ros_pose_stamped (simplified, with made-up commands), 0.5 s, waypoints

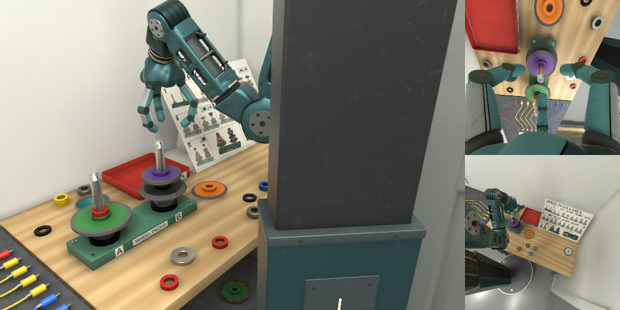R 240 289 235, 0 1 -100, -92 -38 -1, 65, tips 0 -41 148, 35 20 147, -35 20 148. Base. Camera -628 198 541, 91 -6 -41, -7 -100 -1
pose: {position: {x: 0.2401, y: 0.2891, z: 0.2351}, orientation: {x: -0.831, y: 0.556, z: 0.000, w: 0.003}}
gripper: {position: 0.0648}
thumb: {thumb_x: 0.0000, thumb_y: -0.0405, thumb_z: 0.1480}
index: {index_x: 0.0354, index_y: 0.0204, index_z: 0.1474}
middle: {middle_x: -0.0353, middle_y: 0.0204, middle_z: 0.1475}
base: {forward: 0.0000, left: 0.0000, turn_left: 0.000}

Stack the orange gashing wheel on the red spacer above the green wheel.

pose: {position: {x: 0.2977, y: 0.2249, z: 0.1848}, orientation: {x: -0.831, y: 0.556, z: -0.001, w: 0.001}}
gripper: {position: 0.0653}
thumb: {thumb_x: 0.0000, thumb_y: -0.0415, thumb_z: 0.1477}
index: {index_x: 0.0351, index_y: 0.0208, index_z: 0.1475}
middle: {middle_x: -0.0349, middle_y: 0.0199, middle_z: 0.1470}
base: {forward: 0.0002, left: 0.0000, turn_left: 0.000}
